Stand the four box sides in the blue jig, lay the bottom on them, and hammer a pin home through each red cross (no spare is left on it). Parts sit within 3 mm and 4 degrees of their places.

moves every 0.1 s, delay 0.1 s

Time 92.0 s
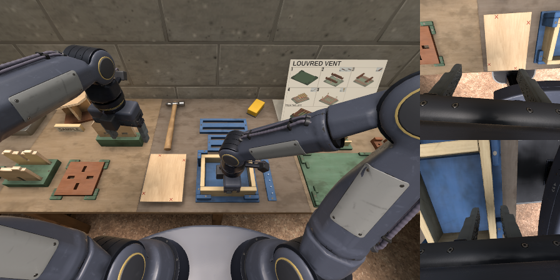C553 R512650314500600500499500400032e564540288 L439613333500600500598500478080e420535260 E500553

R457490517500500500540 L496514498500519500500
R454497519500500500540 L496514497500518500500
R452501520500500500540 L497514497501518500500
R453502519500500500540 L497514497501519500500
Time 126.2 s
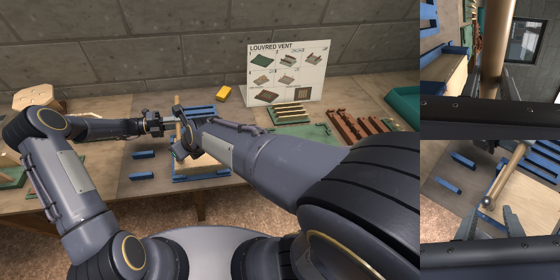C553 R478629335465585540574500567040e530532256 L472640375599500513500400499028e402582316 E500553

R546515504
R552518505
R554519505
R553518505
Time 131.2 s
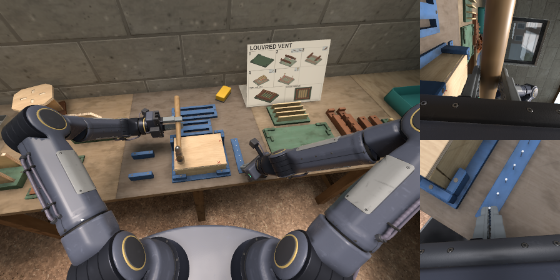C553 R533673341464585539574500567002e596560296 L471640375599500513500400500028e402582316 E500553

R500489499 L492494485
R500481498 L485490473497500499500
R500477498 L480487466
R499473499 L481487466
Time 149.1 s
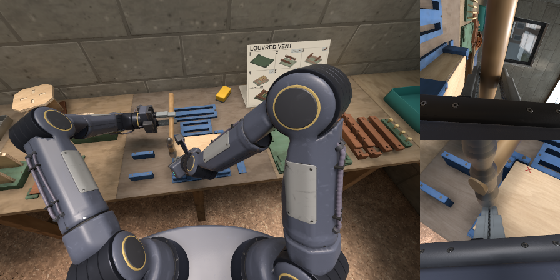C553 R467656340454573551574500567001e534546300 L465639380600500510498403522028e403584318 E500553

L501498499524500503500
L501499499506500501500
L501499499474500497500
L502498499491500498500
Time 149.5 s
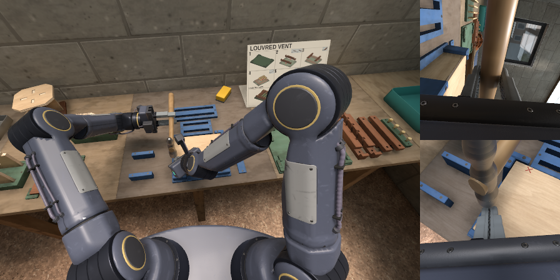C553 R467656340454573551574500567001e534546300 L465639380600500510498403522028e403584318 E500553

L501498499524500502500e499502500
L500499498506500501500
L501498499473500497500
L501498499491500499500
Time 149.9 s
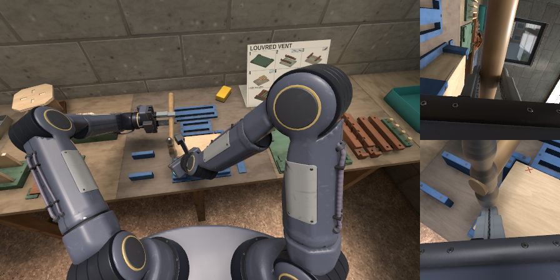C553 R467655340454573551574500567001e534546300 L465639380600500510498402522028e403584318 E500553

L501499499523500502500
L501499499506500501500
L501499499474500497500
L502497499492500499500
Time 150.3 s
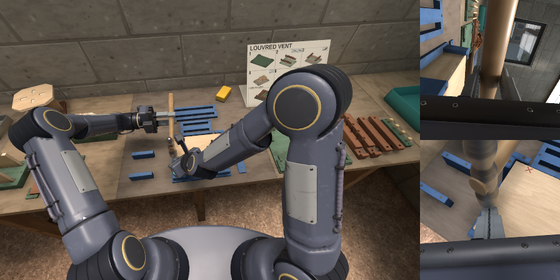C553 R467655340454573551574500567001e534546300 L465639380600500510498403523028e403584318 E500553

L501499499524500502500
L500499499507500501500
L500498498473500497500
L502497498491500499500e504498502
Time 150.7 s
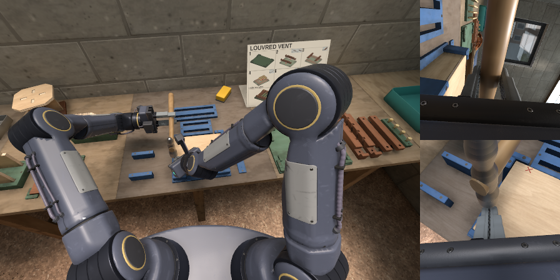C553 R467655340454573551574500567001e534546300 L464639380600500510498403522028e403584318 E500553

L502499499524500502500
L501499499507500501500
L500498499469500497500
L501498499467500496500
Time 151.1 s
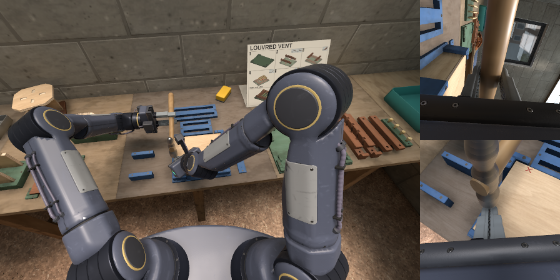C553 R467655340454573551574500567001e534546300 L465639380600500510498403524028e403584318 E500553

hold
hold
hold
R501499499500500500500
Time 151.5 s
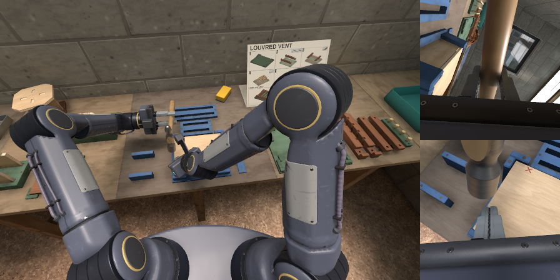C553 R467655340454573551574500567001e534546300 L465639380600500510496406535028e404584318 E500553

hold
hold
hold
R501499499500500500512
hold
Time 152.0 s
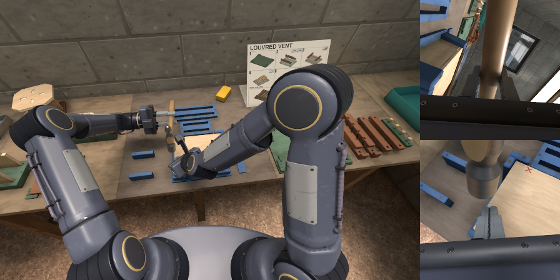C553 R467655340454573551574500567001e534546299 L465639380600500510496406535028e404584318 E500553

hold
hold
hold
hold
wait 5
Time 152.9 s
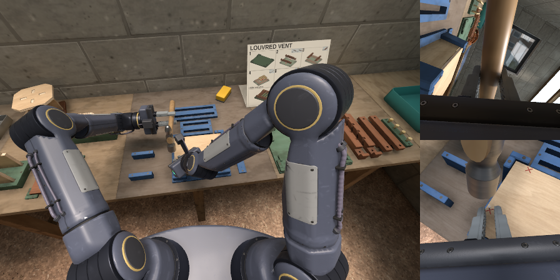C553 R467655340454573551574500567013e534546299 L465639380600500510496406535028e404584318 E500553

hold
R502499498 L502498497
R504497495 L503497493499501500500
R507495492 L505495490499501501500
R509491491 L506492492
R512490491499500500500 L506491495
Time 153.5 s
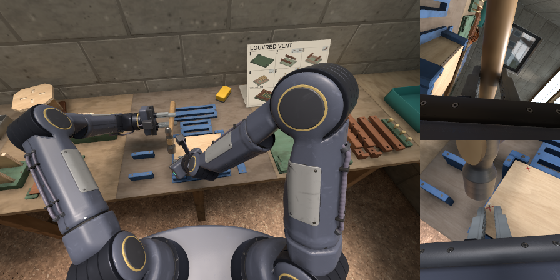C553 R469654338454573551574500567013e536544297 L466638377600501509498406535028e404581316 E500553

R516491492
R520494492500502500496
R522497491500506499500 L502499499
R523499490499511499500
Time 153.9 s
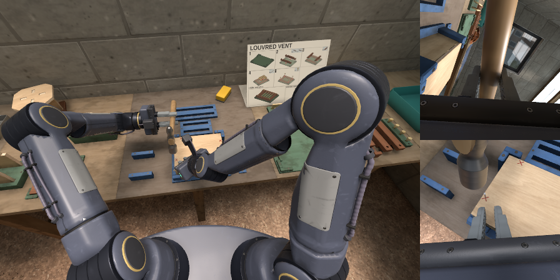C553 R476651335455573551575500566013e542541293 L467636377600501509498406535028e404580316 E500553

R524501488499516500500
R524503488500516500500
R518507491500512499500
R510511495500506499500
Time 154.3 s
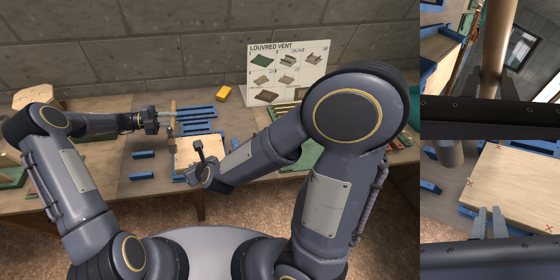C553 R485652331467574559587500549008e540539290 L467636377600501509498406535028e404580316 E500553

R504514498
R502513501500501500500
R500508503e493505508
R500502504
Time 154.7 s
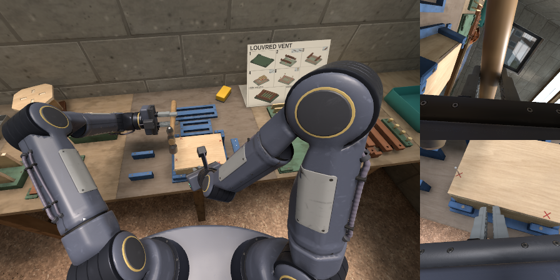C553 R486657331470574560589500546008e536542294 L467636377600501509498406535028e404580316 E500553

R500500504
R501500504
hold
hold
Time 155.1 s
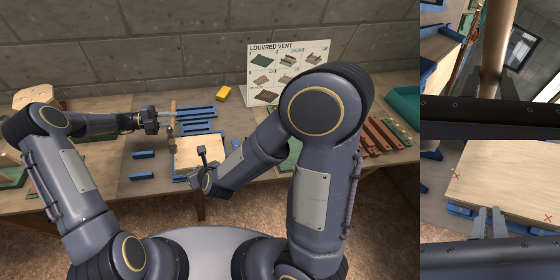C553 R486658332469574560589500546008e536543295 L467636377600501509498406535028e404580316 E500553

hold
L500503501
L499506502503500499500
L499505501523500501500
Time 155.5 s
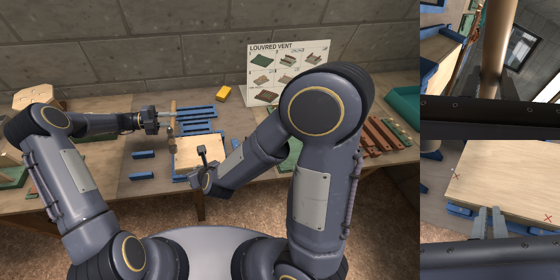C553 R486657332469574559589500546008e536543295 L466638378600500509498405533028e404582317 E500553

L501501500537500503500
L501498499507500501500
L501498499473500498500
L501498499491500499500
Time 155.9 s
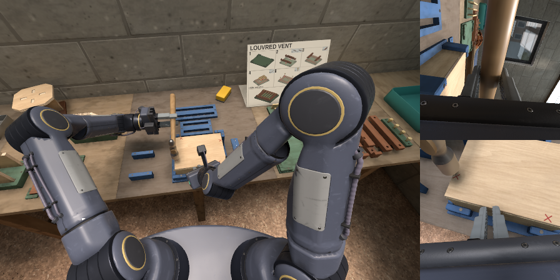C553 R486657332470574559589500546008e536543295 L466639378600501509499402521028e403583317 E500553

L501499499524500502500
L500499499506500500500
L501498499473500497500
L502498499492500499500e504498502
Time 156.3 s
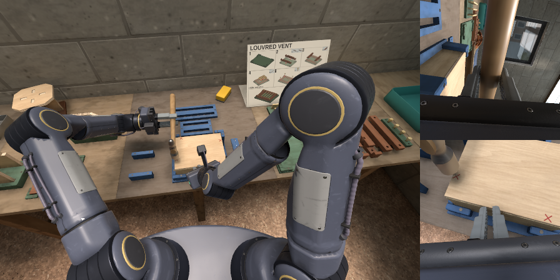C553 R486657332470574559589500546008e536543295 L466639378600500509498402521028e403583317 E500553

L502498499524500502500
L500499499506500501500
L500498499473500498500
L501498499492500499500
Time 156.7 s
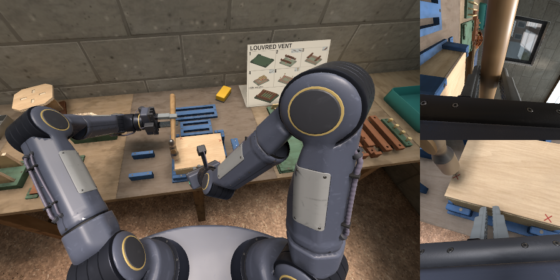C553 R486658332470574559589500546008e536543295 L466639378600501509499402521028e403583317 E500553

L501498499524500502500
L501498499507500500500
L502496499473500497500
L502498499491500499500
